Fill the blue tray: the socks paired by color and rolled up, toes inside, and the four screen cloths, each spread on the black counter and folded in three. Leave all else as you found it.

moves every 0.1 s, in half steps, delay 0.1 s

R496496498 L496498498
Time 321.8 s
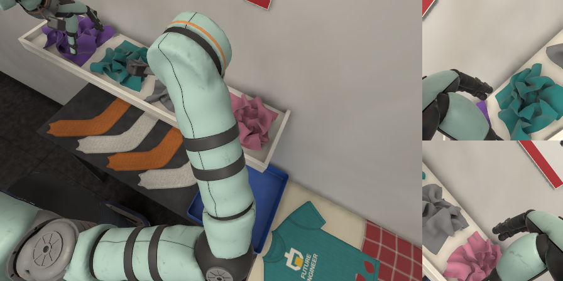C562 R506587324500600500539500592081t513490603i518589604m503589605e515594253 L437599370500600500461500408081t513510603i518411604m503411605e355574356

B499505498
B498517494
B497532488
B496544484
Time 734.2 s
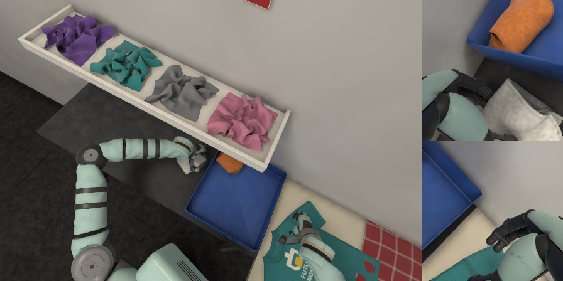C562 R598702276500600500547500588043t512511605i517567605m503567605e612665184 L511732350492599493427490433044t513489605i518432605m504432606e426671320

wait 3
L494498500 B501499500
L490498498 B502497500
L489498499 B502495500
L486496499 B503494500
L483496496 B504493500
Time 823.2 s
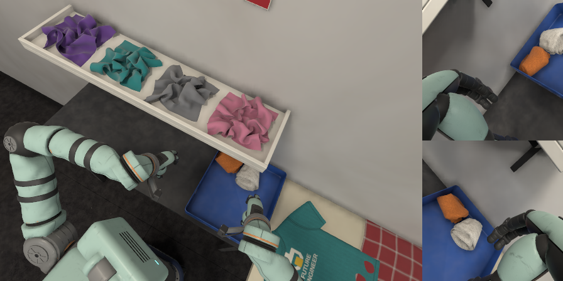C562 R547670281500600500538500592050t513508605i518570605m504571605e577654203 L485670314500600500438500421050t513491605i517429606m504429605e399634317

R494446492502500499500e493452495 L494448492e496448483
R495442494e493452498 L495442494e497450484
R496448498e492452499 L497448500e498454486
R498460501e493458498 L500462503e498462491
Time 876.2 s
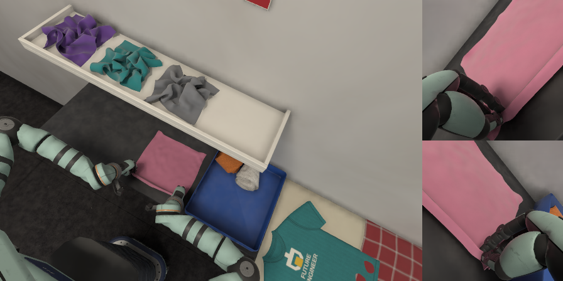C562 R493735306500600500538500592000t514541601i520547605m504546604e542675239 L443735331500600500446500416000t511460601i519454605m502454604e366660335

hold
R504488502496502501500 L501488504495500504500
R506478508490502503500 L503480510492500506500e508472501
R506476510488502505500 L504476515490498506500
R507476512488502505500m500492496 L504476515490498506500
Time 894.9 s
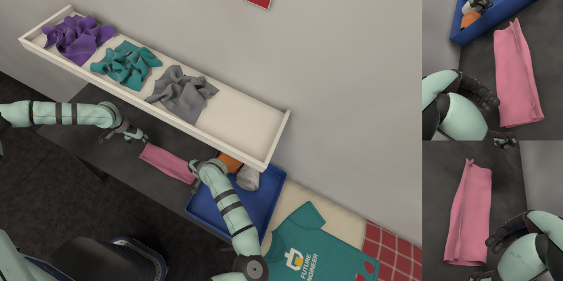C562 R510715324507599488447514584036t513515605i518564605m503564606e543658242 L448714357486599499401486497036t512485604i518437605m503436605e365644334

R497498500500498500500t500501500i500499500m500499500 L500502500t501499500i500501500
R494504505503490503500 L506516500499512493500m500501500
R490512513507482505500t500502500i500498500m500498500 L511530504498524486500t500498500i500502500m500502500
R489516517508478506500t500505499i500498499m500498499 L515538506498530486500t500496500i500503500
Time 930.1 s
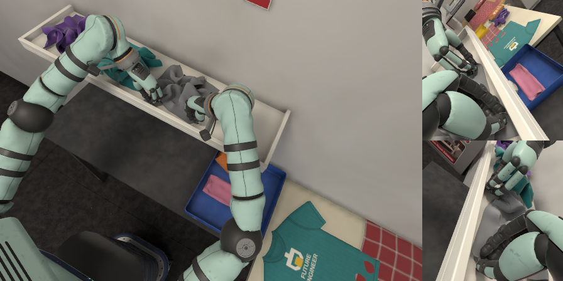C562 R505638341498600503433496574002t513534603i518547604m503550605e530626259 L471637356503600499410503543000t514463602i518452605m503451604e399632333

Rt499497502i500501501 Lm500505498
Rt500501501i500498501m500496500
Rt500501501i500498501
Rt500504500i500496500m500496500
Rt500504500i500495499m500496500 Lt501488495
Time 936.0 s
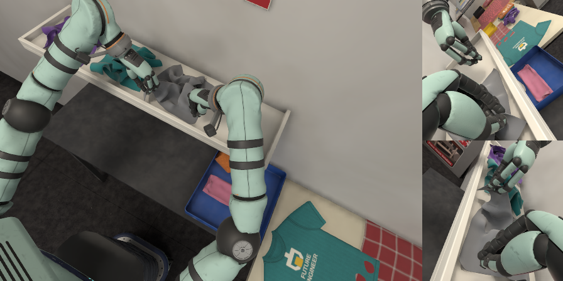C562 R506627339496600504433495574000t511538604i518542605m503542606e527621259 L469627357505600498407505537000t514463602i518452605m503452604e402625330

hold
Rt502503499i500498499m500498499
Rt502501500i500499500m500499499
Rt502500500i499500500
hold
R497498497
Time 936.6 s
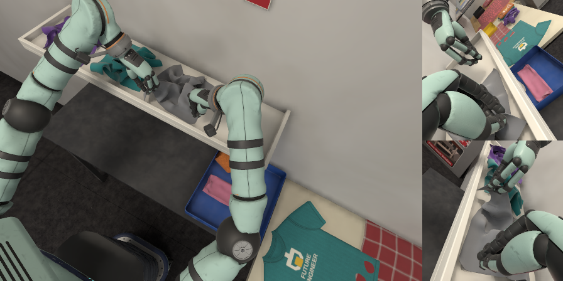C562 R506627339496600504433495574000t511536605i518541605m503542605e527621259 L469627357505600498407505537000t514463602i518452605m503452604e402625330

R496504501t502499500i500502500m500502500
R494508505499500498500t502498500
R494510505t502492500i500509501m500508500
R492510506499500498500t502498500i500504501m500502500
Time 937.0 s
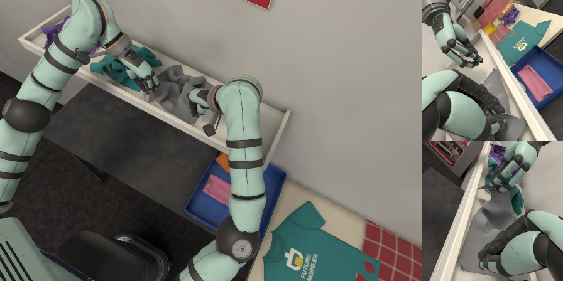C562 R505628339497600503433495574000t511535605i517542605m503544605e527622260 L469627357505600498407505537000t514463602i518452605m503452604e402625330

R491510505497500497500t502493500i500509500m500506500
R493510504t501499500i501505500m500501500
R494510505t500494500i500508499m500506500
R494514505499500498500t500490500i500512500m500510500
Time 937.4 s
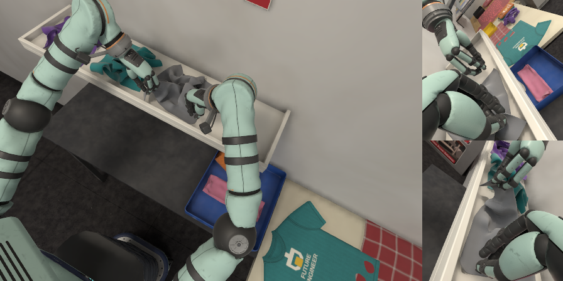C562 R504631341498600502433497574006t513530605i517547606m503549605e526622261 L469627357505600498407505537000t514463602i518452605m503452604e402625330

R495522504t500485500i500515500m500513500
R497526503t500488500m500511500
R499518498
R499508496
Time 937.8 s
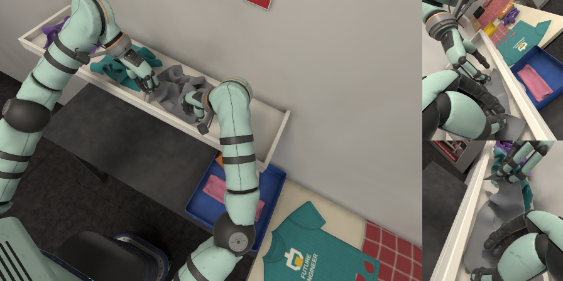C562 R503637343499600501433499574033t513517605i518563606m503562605e527626262 L469627357505600498407505537000t514463602i518452605m503452604e402625330

R499506496
R497504497
hold
hold
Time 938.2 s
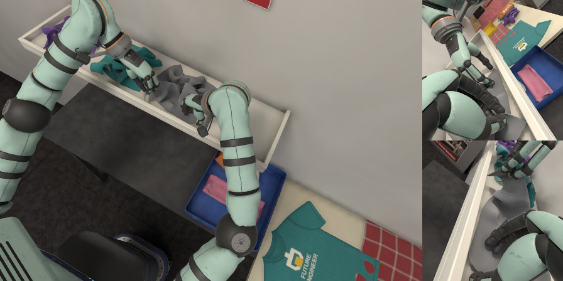C562 R503638343499600501433498574036t512515605i518564606m503563605e528626262 L469627357505600498407505537000t514463602i518452605m503452604e402625330

R500498497t500503500i500498500m500499500
Rt501507499i500495499m500498499
Rt500504500m500496500
Rt500504499m500498499
Rt500509498i500494499m500497499
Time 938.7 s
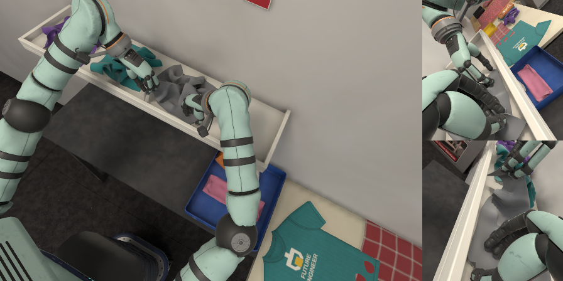C562 R503638343499600501433498574028t513520604i518560605m503561605e528626262 L469627357505600498407505537000t514463602i518452605m503452604e402625330

Rt501516496i500490498m500495499
Rt501517496i499489498m500495499
Rt501513496i499491498m500494499
Rt501508497i500494498m500495499
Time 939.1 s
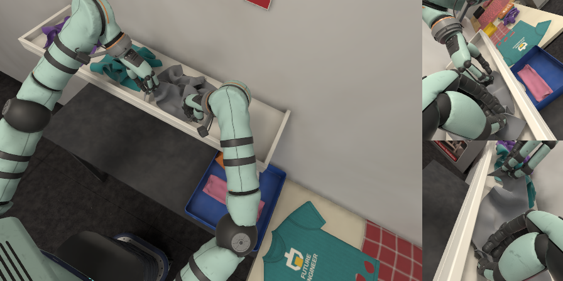C562 R503638343499600501433498574004t513535601i517549603m503555604e528626262 L469627357505600498407505537000t514463602i518452605m503452604e402625330

R497498497t501505498i500495498m500495499
Rt501505499i500495499
Rt501505499i500494499m500497500
Rt501506498
Rt501507498i500492498m501497500
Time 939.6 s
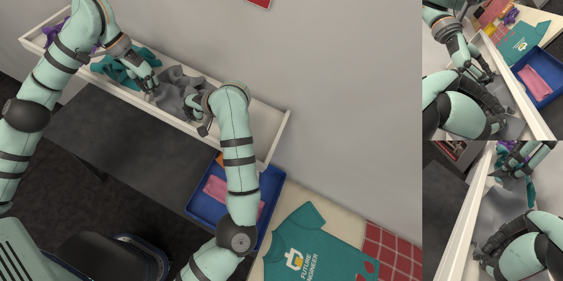C562 R503638343499600501433498574000t514537601i518549604m503550603e528626262 L469627357505600498407505537000t514463602i518452605m503452604e402625330

hold
Rt501508497i499492497
Rt501509497i499491497m500497500
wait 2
Rt501510496i499490496m500497499
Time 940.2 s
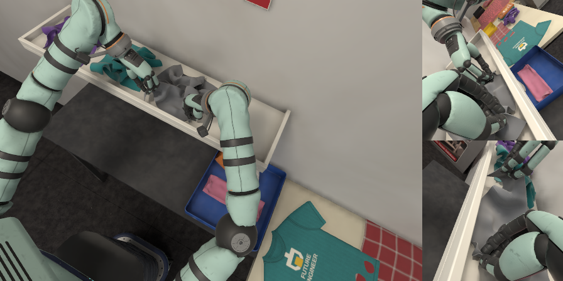C562 R503638343499600501433498574000t513537601i518548604m504548604e528626262 L469627357505600498407505537000t514463602i518452605m503452604e402625330

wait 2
Ri500489496
R500498497
R502490496m500497499
R500482494501500502500
R499476493t502510496
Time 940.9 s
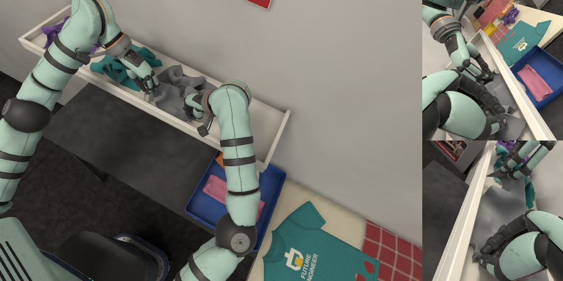C562 R504637343499600501433498574000t513538602i518548605m504546603e527626262 L469627357505600498407505537000t514463602i518452605m503452604e402625330

R499474490504500502500m500499500
R504472486m500499500
R506468482501500502500t502510496i499489496
R507466481501500502500m500499500
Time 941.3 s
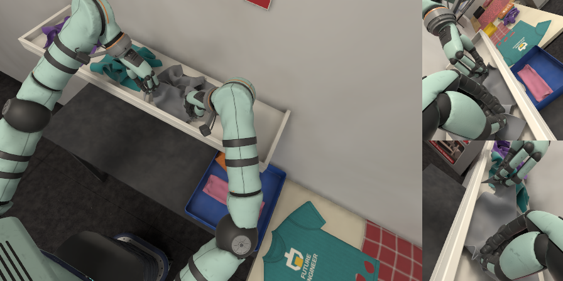C562 R504632341497600503433496574000t513539601i518547605m504545603e528624261 L469627357505600498407505537000t514463602i518452605m503452604e402625330

R506470482
R501482489t502511495i499488495m500498499
R499492496
hold
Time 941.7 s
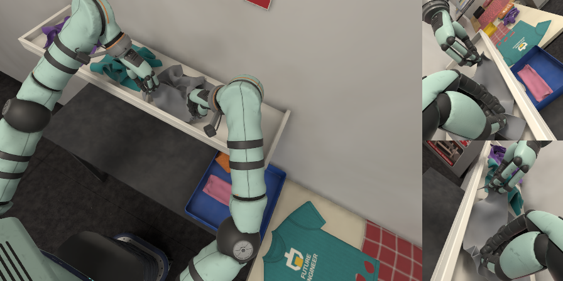C562 R506627338497600504433495574000t513539602i518547605m504544603e527621259 L469627357505600498407505537000t514463602i518452605m503452604e402625330

hold
Rt502510496m500499500
hold
hold
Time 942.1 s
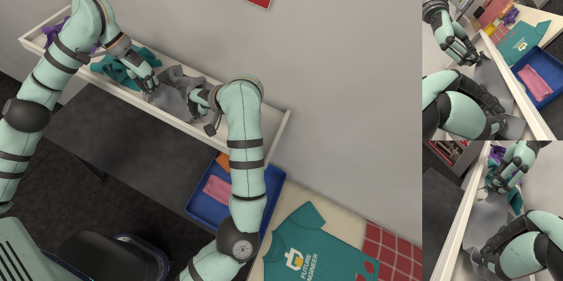C562 R506627339497600504433495574000t512540601i517547605m504544603e527621259 L469627357505600498407505537000t514463602i518452605m503452604e402625330

Rm500498499
hold
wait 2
R498480488505502496500 L491480495504496499500
R500460482508502494500 L484460493510492497500
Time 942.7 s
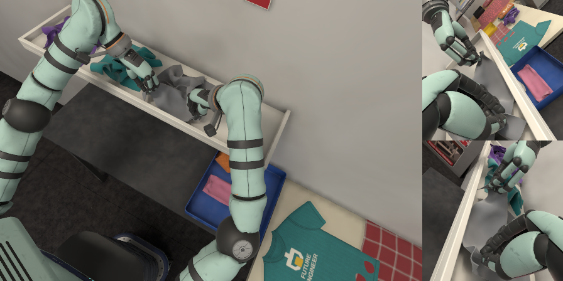C562 R506627338497600504433495574000t512541601i517547605m503544603e527621259 L469627357505600498407505537000t514463602i518452605m503452604e402625330

R499452477508504491500 L481452490512490495500
R498454478508504491500 L480454488512490495500
R499456480508502491500 L479456491512492495500
R499456480508502491500 L481456493510492497500
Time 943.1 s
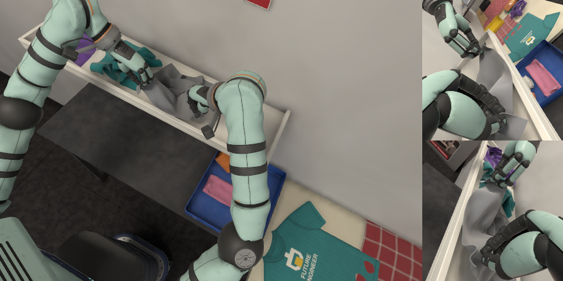C562 R506617334504599510434495575000t512541601i517547605m503544603e527616255 L466617356508599508405505531000t514463602i518452605m503452604e396621329

R492456472508504494500 L477456482509490495500
R483456464508504494500e504476473 L474456469509490495500
R478454458508502494500 L471454462509492495500
R477454457509502495500 L469454460509492495500
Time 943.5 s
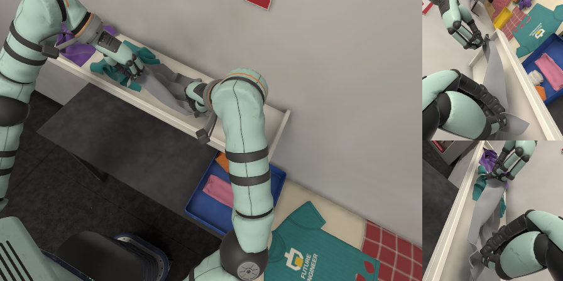C562 R504607329510598516436494576000t512541601i517547605m503544603e528610249 L461607352510598516403506524000t514463602i518452605m503452604e389617329

R478456458509502495500 L472458463506492495500
R481458461506502495500 L473458465506492495500
R479466460505502496500 L473464462507494496500
R475472458505502496500 L471472459506494498500
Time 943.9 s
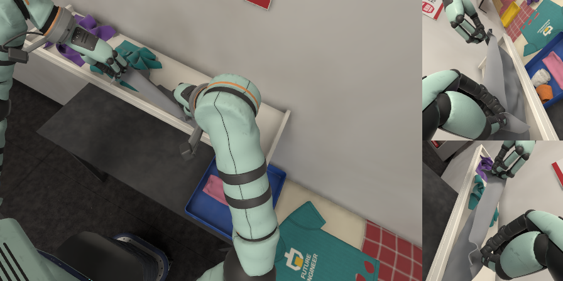C562 R500598320514597522437492577000t512541601i517547605m503544603e529606243 L455598344513597523402509519000t514463602i518452605m503452604e383613328

R474476457505502496500 L470476458506494498500
R474474457505502496500 L471476459506496498500
R472474458505502496500 L471474459504496499500
R475476458503502497500 L471476459504494499500
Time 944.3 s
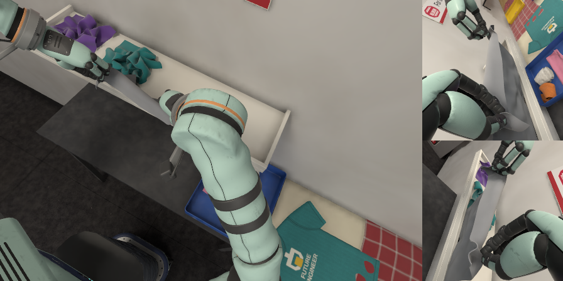C562 R495593311517595525438491578000t512541601i517547605m503544603e529603238 L449593336514595528402510515000t514463602i518452605m503452604e376610326

R475484458502502499500 L474484459502494499500
R474490459 L475490461500496500500
R474492459 L475492461500496500500
R476498462 L475496461498496501500
